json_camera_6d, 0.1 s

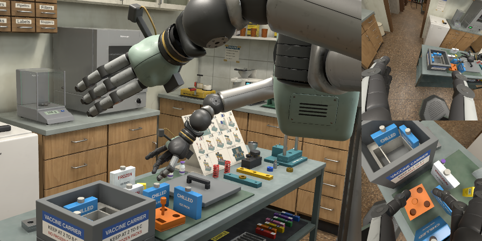R -79 181 1548, -63 78 -1, -32 -24 92, 46, tips 0 -33 145, 23 102 129, 0 31 147, -23 102 129. L -102 -56 791, -61 36 70, 66 -26 71, 126, tips 0 76 145, 23 -74 147, 0 -74 147, -23 -74 147. Base. Camera 678, 5 -98 -20
{"right": {"position": [-0.079, 0.181, 1.548], "rotation": [-0.710, -0.580, -0.400, -0.319, -0.242, 0.917], "gripper": 0.046, "thumb": [0.000, -0.033, 0.145], "index": [0.023, 0.102, 0.129], "middle": [0.000, 0.031, 0.147], "ring": [-0.023, 0.102, 0.129]}, "left": {"position": [-0.102, -0.056, 0.791], "rotation": [-0.437, -0.896, 0.077, 0.659, -0.260, 0.706], "gripper": 0.126, "thumb": [0.000, 0.076, 0.145], "index": [0.023, -0.074, 0.147], "middle": [0.000, -0.074, 0.147], "ring": [-0.023, -0.074, 0.147]}, "base": [0.000, 0.000, 0.000]}

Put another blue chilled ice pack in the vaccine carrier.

{"right": {"position": [-0.055, 0.182, 1.563], "rotation": [-0.730, -0.472, -0.495, -0.435, -0.238, 0.868], "gripper": 0.046, "thumb": [0.000, -0.033, 0.145], "index": [0.023, 0.102, 0.130], "middle": [0.000, 0.031, 0.146], "ring": [-0.023, 0.102, 0.130]}, "left": {"position": [-0.102, -0.057, 0.791], "rotation": [-0.437, -0.896, 0.077, 0.658, -0.260, 0.706], "gripper": 0.126, "thumb": [0.000, 0.076, 0.145], "index": [0.023, -0.074, 0.147], "middle": [0.000, -0.074, 0.147], "ring": [-0.023, -0.074, 0.147]}, "base": [0.000, 0.000, 0.000]}
